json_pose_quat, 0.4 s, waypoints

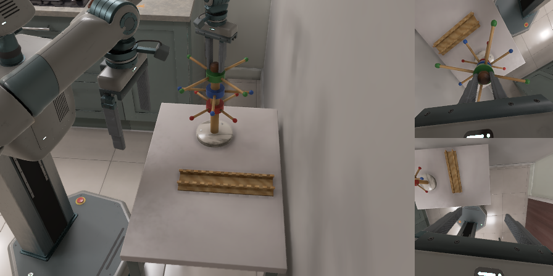R 499 -155 483, 0 0 -100, 0 -100 0, 128. L 545 357 320, 0 0 -100, -97 23 0, 33. Base. Camera 861 -749 1082, -22 69 -69, 95 30 0
{"right": {"position": [0.499, -0.155, 0.483], "rotation": [0.001, 1.000, 0.000, -0.001], "gripper": 0.128}, "left": {"position": [0.545, 0.357, 0.320], "rotation": [0.000, -0.619, 0.785, -0.002], "gripper": 0.033}, "base": [0.000, 0.000, 0.000]}

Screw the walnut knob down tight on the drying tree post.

{"right": {"position": [0.498, -0.156, 0.482], "rotation": [0.000, 1.000, 0.000, 0.000]}, "left": {"position": [0.545, 0.357, 0.319], "rotation": [-0.001, -0.166, 0.986, -0.002], "gripper": 0.000}}
